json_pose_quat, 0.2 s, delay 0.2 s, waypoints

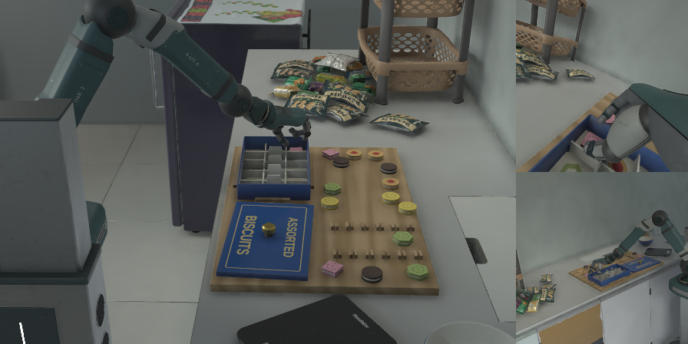R 422 -516 64, 46 -16 -88, 13 -96 24, 20, tips 15 22 124, 15 71 126, 6 44 73. Base. Camera -1228 -470 783, 90 3 -44, 2 -100 -1
{"arm": {"position": [0.422, -0.516, 0.064], "rotation": [0.103, 0.964, 0.094, 0.226], "gripper": 0.020, "thumb": [0.015, 0.022, 0.124], "index": [0.015, 0.071, 0.126], "middle": [0.006, 0.044, 0.073]}, "base": [0.000, 0.000, 0.000]}

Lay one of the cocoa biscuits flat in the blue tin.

{"arm": {"position": [0.419, -0.524, 0.082], "rotation": [0.103, 0.964, 0.093, 0.226], "gripper": 0.019, "thumb": [0.015, 0.023, 0.124], "index": [0.015, 0.070, 0.126]}, "base": [0.000, 0.000, 0.001]}
